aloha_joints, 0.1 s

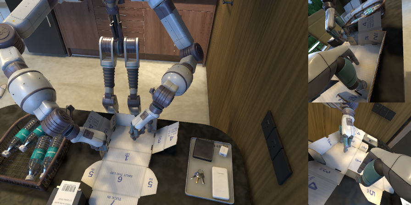R joints 87 22 -101 67 118 -46 -53, 719 51 71, -13 2 -99, 11 99 0, 1, tips 22 42 153, 24 72 154, 9 54 92. L joints 22 37 -20 103 57 -65 -32, 585 226 22, -1 0 -100, -61 80 0, 46, tips 22 -12 154, 21 -103 154, 8 -54 91. Torso joints 537. Base. Camera 1261 336 910, -72 -5 -70, -7 100 0
[0.391, 0.640, -0.341, 1.794, 0.992, -1.138, -0.563, 0.38, 0.022, -0.012, 0.154, 0.021, -0.103, 0.154, 0.008, -0.054, 0.091, 1.510, 0.376, -1.764, 1.176, 2.062, -0.794, -0.924, 0.01, 0.022, 0.042, 0.153, 0.024, 0.072, 0.154, 0.009, 0.054, 0.092, 0.537, 0.000, 0.000, 0.000]

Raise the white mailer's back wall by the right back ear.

[0.386, 0.634, -0.345, 1.773, 0.996, -1.121, -0.587, 0.40, 0.021, -0.012, 0.154, 0.021, -0.104, 0.154, 0.008, -0.054, 0.091, 1.508, 0.364, -1.779, 1.154, 2.079, -0.782, -0.945, 0.01, 0.021, 0.042, 0.153, 0.024, 0.074, 0.154, 0.009, 0.054, 0.093, 0.536, 0.000, 0.000, 0.000]
